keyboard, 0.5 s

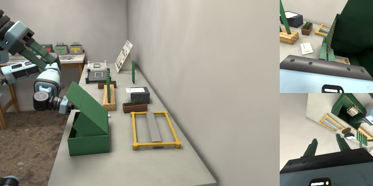R -284 136 613, 63 73 26, -69 38 61, 62. L -250 422 898, 96 24 17, 18 -2 -98, 2. Base. Camera 1307, 0 36 93, 100 0 0

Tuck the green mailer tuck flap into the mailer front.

R> d42 r6 w63 k14 q14 j4 L> x2
